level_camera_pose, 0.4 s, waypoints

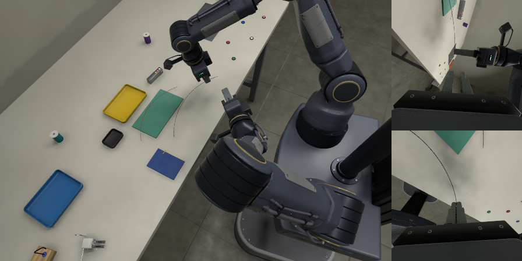R -2 715 626, 30 95 11, -28 -2 96, 1. L 62 676 522, -22 21 95, -35 -93 12, 16. Camera 1619, -5 87 50, 100 6 0
R499679407530595511472498596001 L516669380478521595465407512016

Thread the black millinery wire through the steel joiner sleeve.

R500684407525596509472498596004 L516666368470545584460414532016
